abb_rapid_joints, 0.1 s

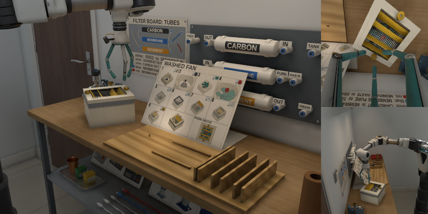R joints 97 46 -103 83 -85 82 172, 579 -228 195, 1 0 -100, 71 70 0, 59, tips 0 -37 200, 31 18 199, -31 18 200. Torso joints 480. Base. Camera -600 -951 513, 86 39 -32, 41 -91 -1
MoveAbsJ [96.9,46.2,-103.5,83.3,-84.9,81.8,171.6], vmax, fine, tool0;
g_MoveTo 59.4;
Set_thumb [0.0,-36.7,199.8];
Set_index [30.9,17.9,199.2];
Set_middle [-31.1,17.8,199.7];
Set_torso [479.6];
Set_base [0.0,0.0,0.0];

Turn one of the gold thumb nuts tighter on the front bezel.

MoveAbsJ [106.0,46.2,-112.5,88.1,-79.0,79.6,174.1], vmax, fine, tool0;
g_MoveTo 59.5;
Set_thumb [0.0,-37.1,199.8];
Set_index [31.0,17.9,199.1];
Set_middle [-31.3,17.8,199.7];
Set_torso [478.3];
